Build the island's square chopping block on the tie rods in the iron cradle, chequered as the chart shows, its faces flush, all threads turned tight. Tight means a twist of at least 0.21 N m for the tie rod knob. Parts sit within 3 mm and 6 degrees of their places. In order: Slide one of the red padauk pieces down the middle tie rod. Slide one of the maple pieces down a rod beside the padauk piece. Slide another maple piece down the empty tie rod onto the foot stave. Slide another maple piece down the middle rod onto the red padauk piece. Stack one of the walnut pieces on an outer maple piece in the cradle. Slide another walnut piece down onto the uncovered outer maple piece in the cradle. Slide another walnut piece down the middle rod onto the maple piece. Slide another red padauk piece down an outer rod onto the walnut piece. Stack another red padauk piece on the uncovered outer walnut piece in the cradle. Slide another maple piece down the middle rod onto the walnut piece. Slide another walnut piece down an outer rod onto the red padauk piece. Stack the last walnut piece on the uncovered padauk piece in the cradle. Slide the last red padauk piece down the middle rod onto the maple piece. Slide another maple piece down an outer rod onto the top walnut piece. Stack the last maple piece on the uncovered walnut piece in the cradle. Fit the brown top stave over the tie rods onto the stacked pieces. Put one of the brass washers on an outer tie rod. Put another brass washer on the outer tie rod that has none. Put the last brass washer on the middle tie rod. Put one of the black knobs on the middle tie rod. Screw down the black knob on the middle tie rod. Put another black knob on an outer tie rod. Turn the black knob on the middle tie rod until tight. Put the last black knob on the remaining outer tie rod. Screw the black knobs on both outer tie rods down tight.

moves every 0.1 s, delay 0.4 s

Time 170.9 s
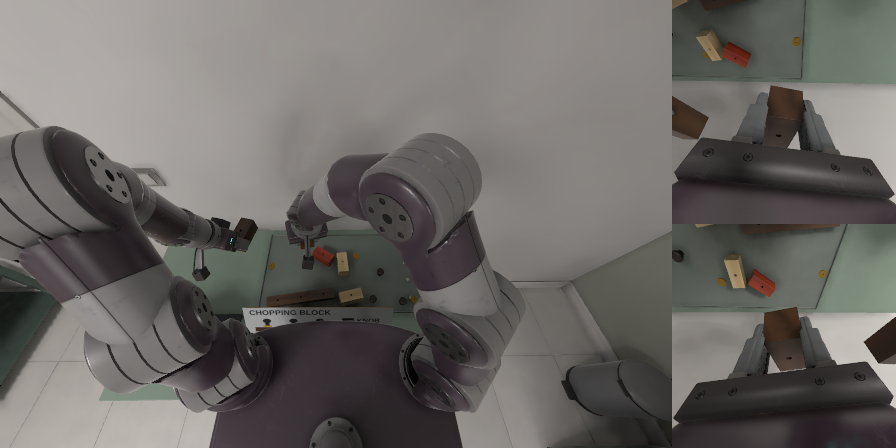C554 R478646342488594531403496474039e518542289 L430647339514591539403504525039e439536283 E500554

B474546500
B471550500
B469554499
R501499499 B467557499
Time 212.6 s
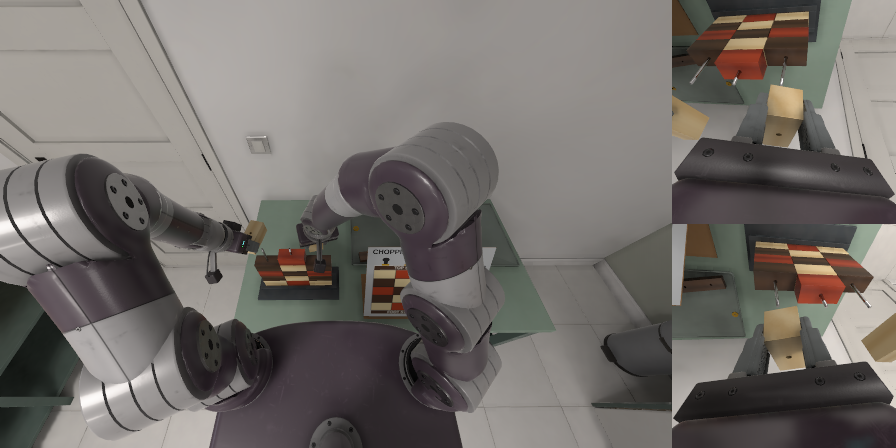C554 R484647340487594531404496474040e520539289 L437648338514591539403504526039e444539279 E500554

R508527497499501500500e499508503 L508526499e496519512
R506525498e492513512 L506524500e496516513
R502516499e494503508 L502515500e497510509
R501509498e494505507 L501508498e498506505
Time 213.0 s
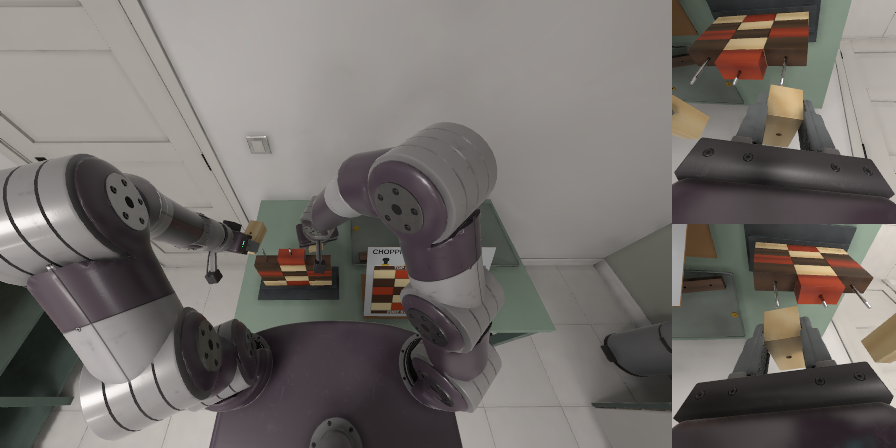C554 R484647340487594531404496474040e520539289 L437648338514591539403504526039e444539279 E500554

R501505498 L501504497
R501504498 L501503498
R501505498 L501505499
R501503499 L501504499
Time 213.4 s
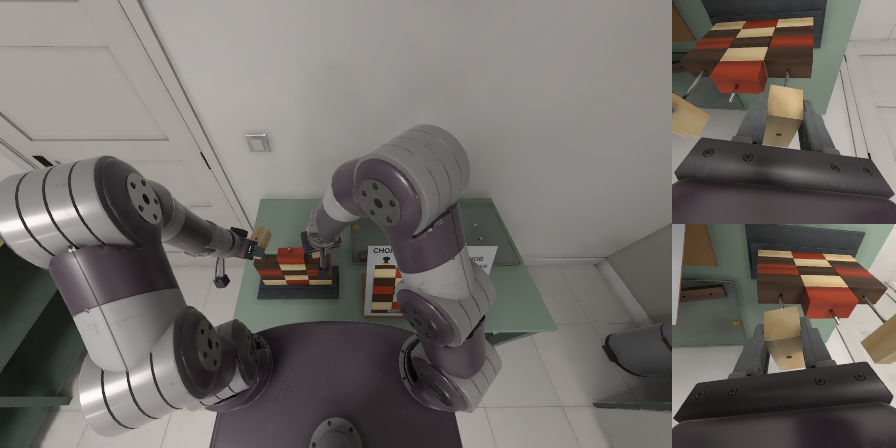C554 R486655340487594530403495475040e517542293 L439656338515591538404505526039e442543284 E500554

hold
hold
hold
R502501500 L500501498
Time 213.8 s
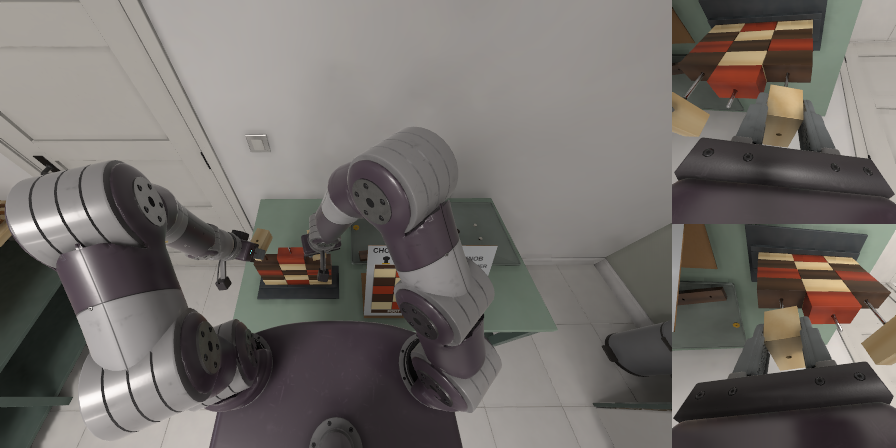C554 R486658340488594531403496475040e516544296 L439659338515591538404505526039e442545285 E500554

R502505501 L500505497
R501509500 L500509498e497507505
R501511500501498500500 L500511499500502501500
R503507499503488499500 L499507500499512503500
R504502499505477498500 L498500501498523505500
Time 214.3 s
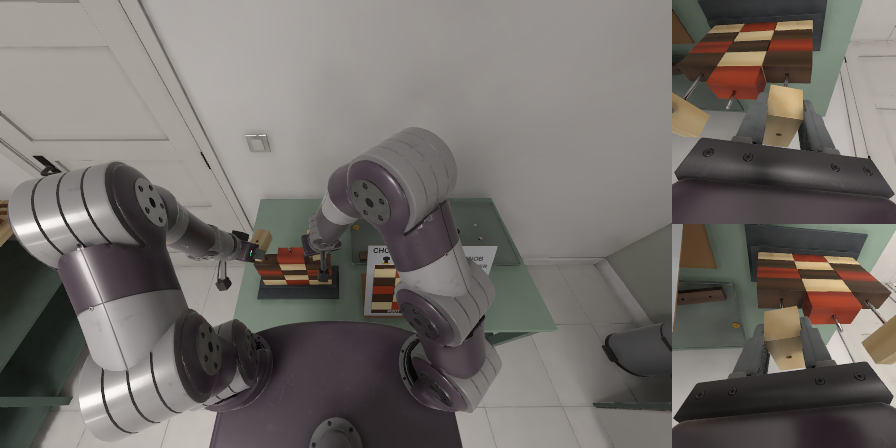C554 R486659340488594531403495475040e515544296 L439660338515591538404505526039e442546286 E500554

R506500500504473498500 L496498502499527504500
R506499501502472499500 L496499503500528502500e485499519
R506499502500472500500 L496499504500529501500e485501518
R505499503500472500500 L497499504500528500500
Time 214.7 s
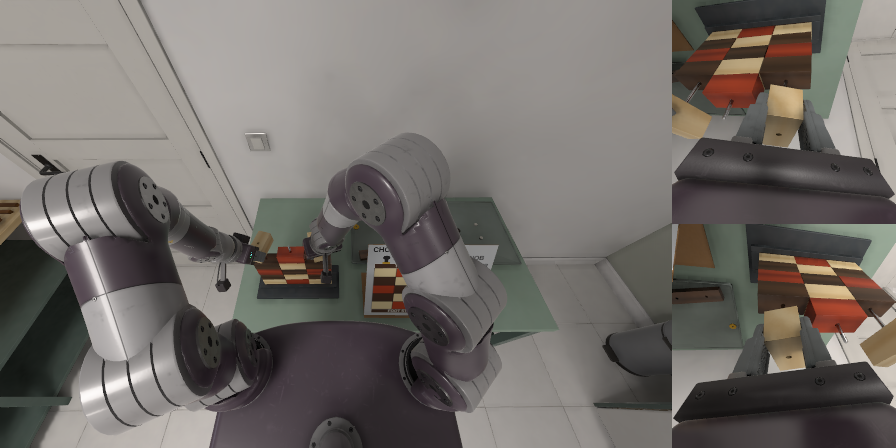C554 R487662340486594531406497467040e516547296 L438663338517592537406503534039e440547289 E500554

R505499503500472500500 L497499504501528500500
R504499502500472500500 L498498504501528500500
R504499503500473500500 L498498505500528500500
R503499504500472501500 L499498505500528500500
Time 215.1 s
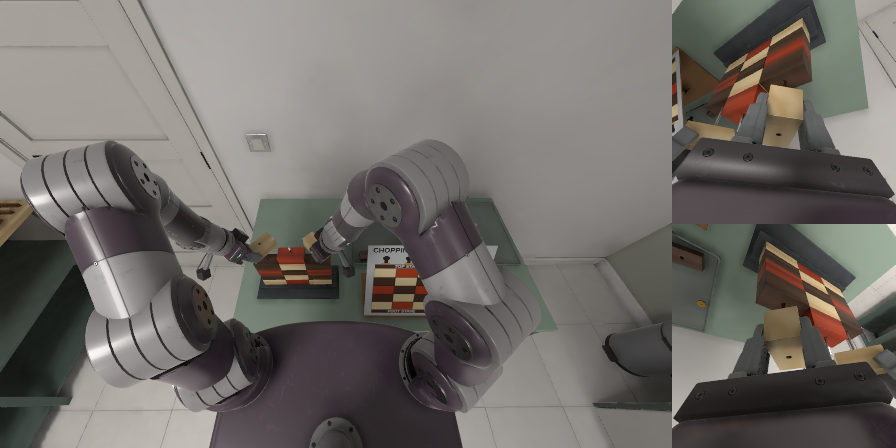C554 R488663341476593528425500434040e521549298 L436663340525593528425501566039e434548297 E500554

R503499504500472501500 L500499506501528500500
R502500504501474500500 L500499505501526500500
R502502502501484499500 L500501503501516500500
R503504500 L500504500501505501500
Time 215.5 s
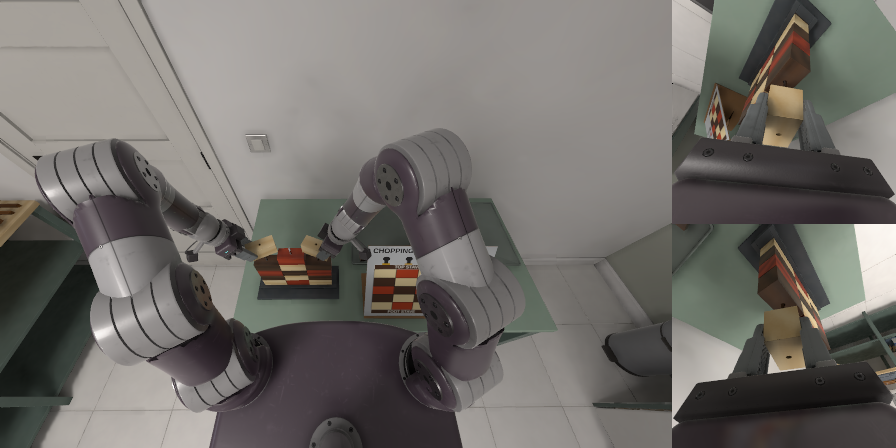C554 R490664343466593513464500407040e525550305 L434664342536593512465501594039e430551302 E500554

R503509497 L500509498
R502513497 L501512498
R502509499 L501508499
R502503499
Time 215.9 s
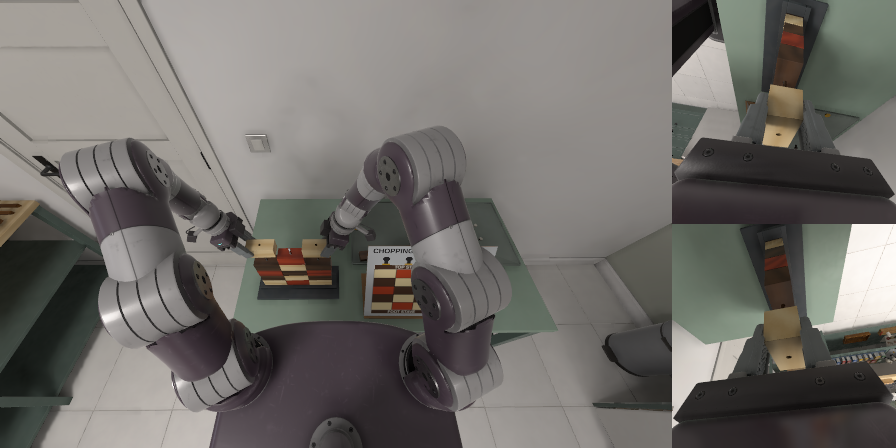C554 R490664345464593500499500400040e526552309 L433665345538593499500501600039e429555307 E500554

L501499499
hold
R502501498 L501501498
R501512498 L501512499
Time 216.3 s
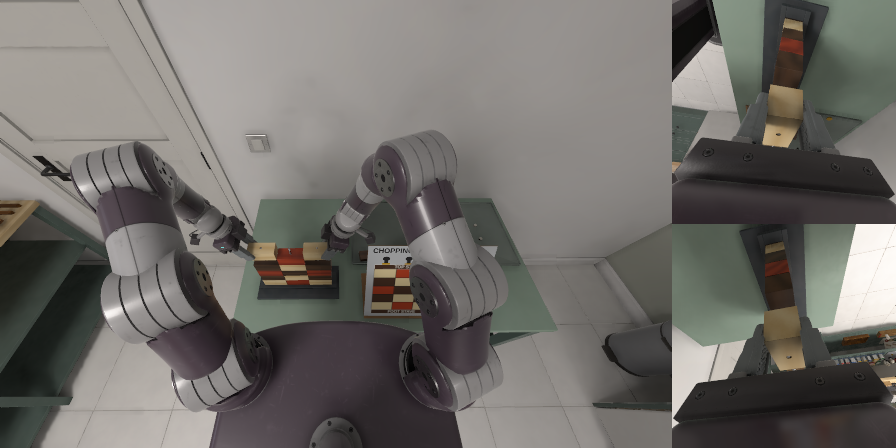C554 R491669345464593500500500400040e525555312 L433669345537593500500500600039e428558309 E500554

R501523499 L501522499500500499500
R500521500500500501500 L501519500
R500512499499500501516 L501511499500500500516
R501504498 L501504498
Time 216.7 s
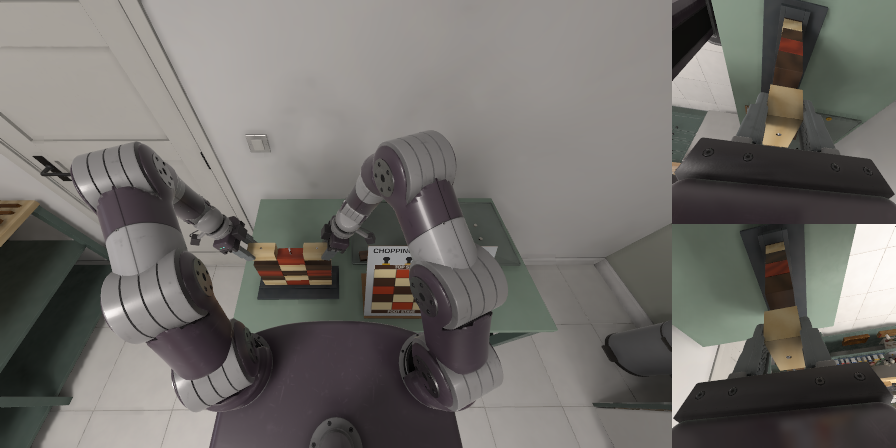C554 R491669345464593500499500400040e525555312 L433670345537593500500500600039e428558309 E500554

hold
hold
hold
hold
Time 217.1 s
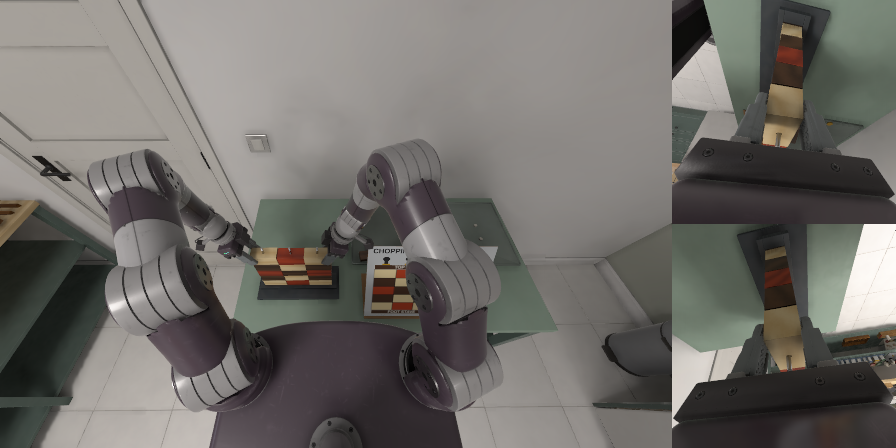C554 R491677345463593500500499400055e523562316 L433678345538593499500501600055e426564313 E500554

hold
R509477499 L494477499
R518456500501501500484 L490456498500500501500
R528455506502508500500 L506455498497497504500
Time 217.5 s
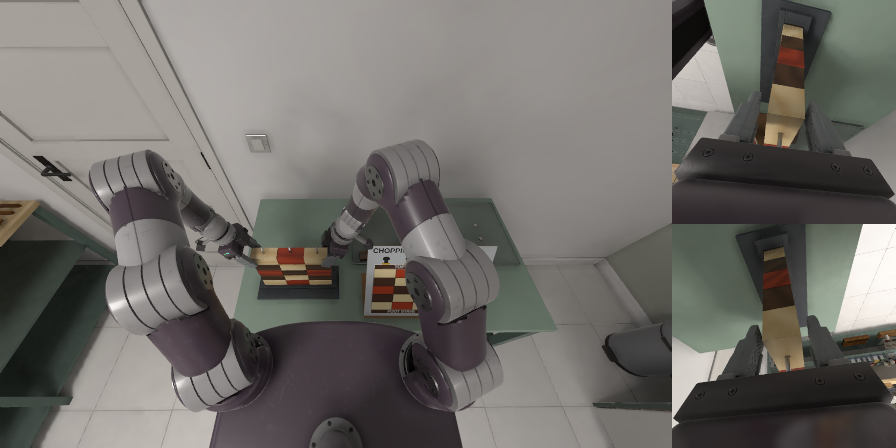C554 R490678345463593499500499400056e523562317 L433678345538593499500500600055e426564314 E500554

R536464514503517500500 L529465498494494507500
R546473525504527501500 L547476500493493509500
R554479533505535501500 L558485501492493509500
R560484532505538500500 L562489501493494509500
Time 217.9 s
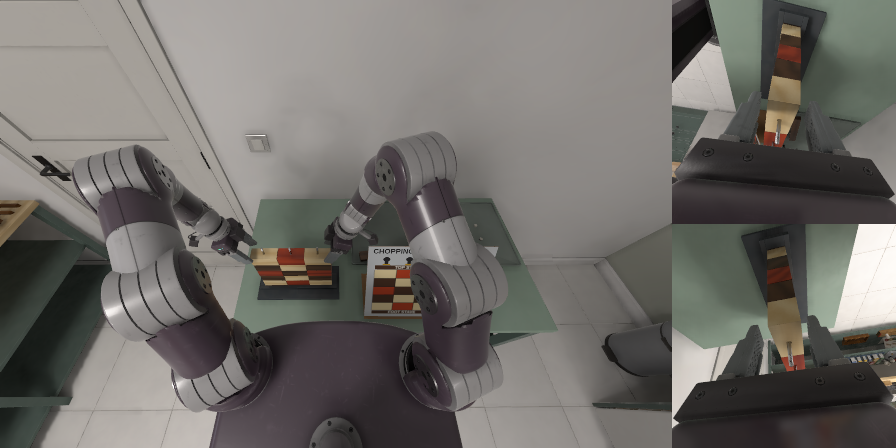C554 R494668345463593500499500400056e528555312 L431669344537593500500500600055e427558308 E500554

R563486528505539500500 L562490500494496510500
R565487521505539500500 L562491500497498510500
R567489516505539499500 L562493501500499509500
R569491510504539499500 L562496504502501508500
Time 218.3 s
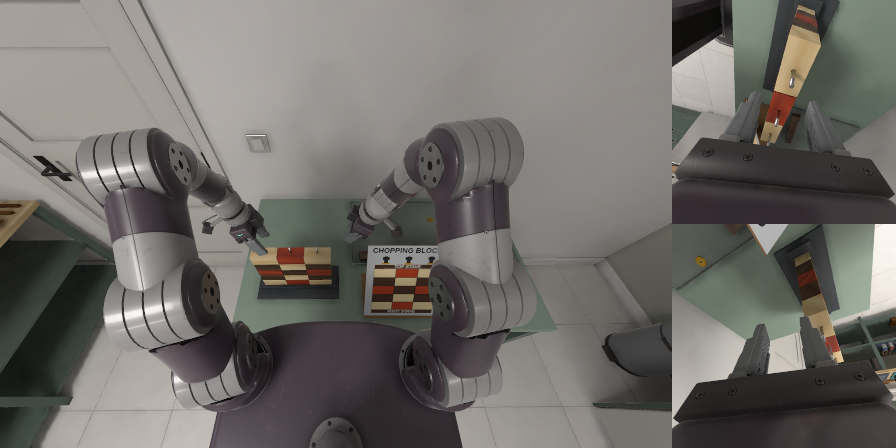C554 R512655356466592520462506408040e538546306 L448658345525597494490509599055e442549305 E500554

R571492506504539499500 L562499506504502506500
R570493501504538499500 L557502506506502504500
R570494495503539499500 L549503504506502503500
R570495489503539499500 L536502502505502501500
